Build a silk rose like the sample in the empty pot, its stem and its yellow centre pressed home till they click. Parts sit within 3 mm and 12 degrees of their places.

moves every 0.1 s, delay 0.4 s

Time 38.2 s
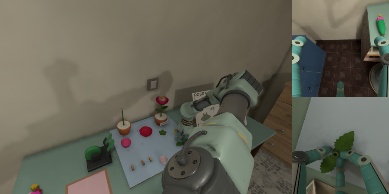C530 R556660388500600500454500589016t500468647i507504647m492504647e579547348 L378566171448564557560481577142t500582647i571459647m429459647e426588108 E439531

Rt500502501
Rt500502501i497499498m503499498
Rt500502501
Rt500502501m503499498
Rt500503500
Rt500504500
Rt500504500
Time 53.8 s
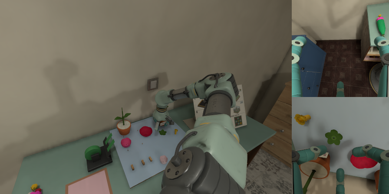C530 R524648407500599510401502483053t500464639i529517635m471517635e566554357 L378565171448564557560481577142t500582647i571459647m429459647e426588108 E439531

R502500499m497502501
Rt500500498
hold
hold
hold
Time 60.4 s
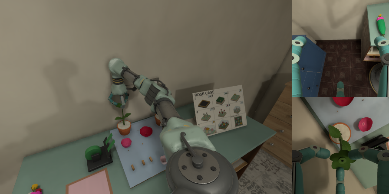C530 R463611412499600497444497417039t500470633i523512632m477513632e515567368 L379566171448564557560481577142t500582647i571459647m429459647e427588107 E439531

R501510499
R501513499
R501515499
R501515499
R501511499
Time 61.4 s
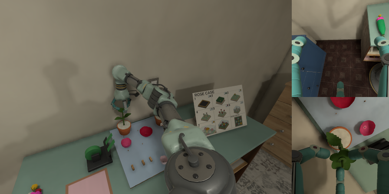C530 R464620412499600495444496417039t500470633i523512632m477513632e516572367 L379566171448564557560481577142t500582647i571459647m429459647e427588107 E439531

Rt500494505i504503505m496503505
Rt500482512i519512514m481511514
Rt500464515i533519516m468519516
Rt500457509i539523510m461522510
hold
Rt500483498
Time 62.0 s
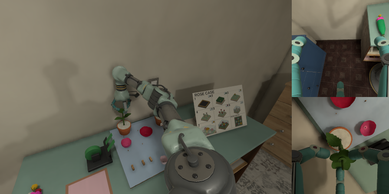C530 R464621412499600496444496417044t500466636i525514635m475514635e516572367 L379566171448564557560481577142t500582647i571459647m429459647e427588107 E439531

Ri509505498m491505498
hold
R501497499t500504500i499499499m501500499
R501489499501499500500t500515499i491494499m509495499
R502479498504499501500t500513499
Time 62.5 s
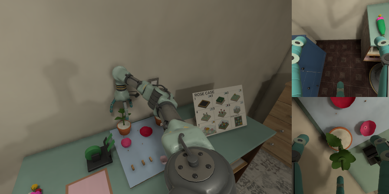C530 R464621412499600496444496417139t500420647i566538648m434538648e516572367 L379566171448564557560481577142t500582647i571459647m429459647e427588107 E439531

R504469495512497502500t500510499i491495499m509495499
R508463492520494503500t500505500i490495500m510495500
R515470486526492504500t500504500i489494500m510494500
R522483480529490504500t500504500i489494500m510494500
R529501474529488504500t500505500i490494500m510494500
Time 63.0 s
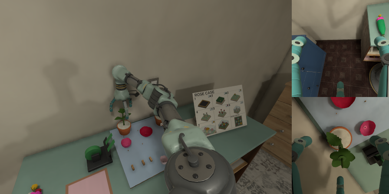C530 R464618412498600498445497417123t500432646i561535647m439535647e518570367 L379566171448564557560481577142t500582647i571459647m429459647e427588107 E439531

R533517471528486504500t500507500i490494500m510494500
R535532468523483502500t500508500i490494500m510494500
R537544465517481499500t500509500i490494500m510494500
R538553465510484493500t500509500i490494500m510494500
R539559466505490487500t500509500i490494500m511494500
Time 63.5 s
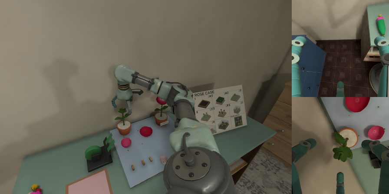C530 R471610408492594532454525415095t500439647i546527647m453527647e544568365 L379566171448564557560481577142t500582647i571459647m429459647e427588108 E439531

R537562470502497482500t500511500i489494500m511494500
R535563475501502479500t500512500i489494500m511494500
R530558482501504481500t500512500i489494500m511494500
R523548490501503486500t500512500i491495500m510495500
R516533496501502491500t500512500i495497500m505497500
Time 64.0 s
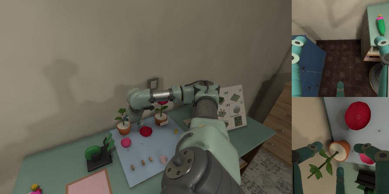C530 R485629396490587548473544414064t500453647i531518647m468518647e559562361 L378566171448564557560481577142t500582647i571459647m429459647e426588108 E439531

R509519498t500512500i497498500m504498500
Rt500503499i494497498m506497498
Rt500513495i481489490m519489490
Rt500502500i497498499m503498499
Rt500512496i489493494m511493494
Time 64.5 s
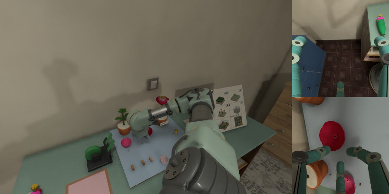C530 R496649391510586549480550416031t500472647i519511647m481511647e555571361 L378566171448564557560481577142t500582647i571459647m429459647e427588107 E439531

Rt500497503i510506505m490506505
R502504503t500498502
R503514509
R504522513
R504524514
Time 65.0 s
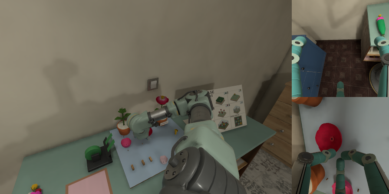C530 R496650391511586549481550416005t500484644i507504642m493504642e554572362 L378566171448564557560481577142t500582647i571459647m429459647e426588108 E439531

R503519511
R502512507
R501505504500500500500
hold
R501500500
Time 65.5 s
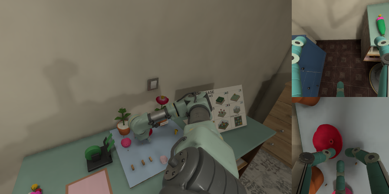C530 R497657394511586549481550416024t500480647i517510647m483510647e553575361 L378566171448564557560481577142t500582647i571459647m429459647e426588108 E439531

hold
hold
Rt500504500i496498500m504498500
Rt500505500i495497500m505497500
Rt500505500
Rt500505500i495497500m505497500
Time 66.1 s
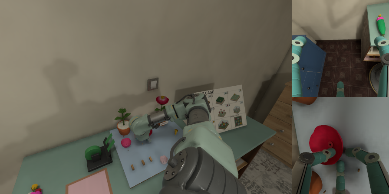C530 R497659396511586549481550416024t500480647i517510647m483510647e553576361 L378566171448564557560481577142t500582647i571459647m429459647e426588108 E439531

Rt500505500i495497500m505497500
Rt500505500i495497500m505497500
Rt500505500i495497500m505497500
Rt500505500i495497500m505497500
Rt500502499i497498498m503498498
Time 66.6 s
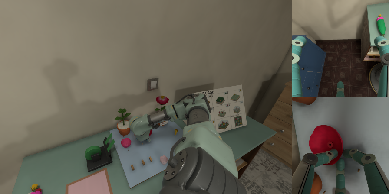C530 R497659396511586549481550416009t500487647i511506647m489506647e553576361 L378566171448564557560481577142t500582647i571459647m429459647e426588108 E439531

Rt500505497i494496495m506496495
R501497499
R501492499t500507497i494496497m507495496
R500484499500499501500i495496498
R500471500499495503500
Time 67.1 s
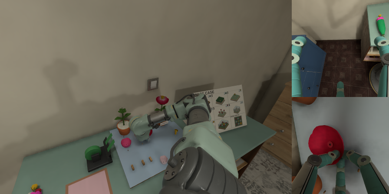C530 R497659396511586549481550416002t500490647i507504647m493505647e553576361 L378566171448564557560481577142t500582647i571459647m429459647e426588108 E439531

R500457500498489505500
R498443501498481505500
R495432501499474505500
R489426502501469501500
R483424503502466496500
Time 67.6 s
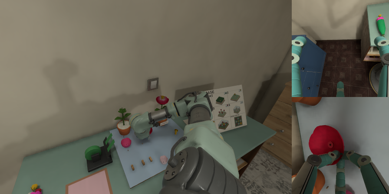C530 R497652396507587549483549415001t500491647i506504647m493505647e556570361 L378566171448564557560481577142t500582647i571459647m429459647e427588107 E439531

R475426505503465492500
R468429507503464490500
R460434510502464491500
R454440512500464494500
R448449513499466500500
